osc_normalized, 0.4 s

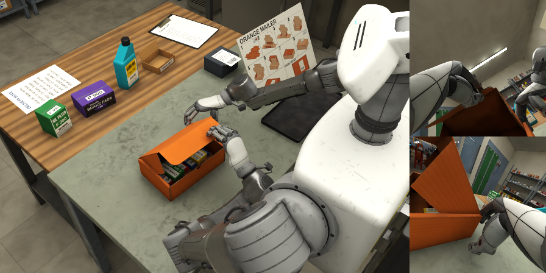R 662 -234 51, 8 40 -91, 69 64 34, 60, tips 12 13 134, 25 90 136, 6 89 135, -11 89 131. L 513 -154 192, 97 -11 -20, -20 3 -98, 0, tips 17 -42 134, 24 -57 135, 6 -58 137, -11 -57 132. Base. Camera -33 510 1087, 46 -51 -73, -75 -66 -1

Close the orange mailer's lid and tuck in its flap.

[0.000, 0.000, 0.000, 0.000, 0.000, 0.000, 0.14, 0.000, 0.000, 0.000, 0.000, -0.007, -0.002, 0.000, 0.000, 0.000, 0.000, 0.000, 0.000, 0.026, -0.002, -0.079, 0.002, 0.067, 0.005, 0.96, -0.009, 0.088, 0.028, 0.011, -0.044, 0.016, 0.006, -0.041, 0.014, 0.000, -0.014, 0.002, 0.000, 0.000, 0.000]
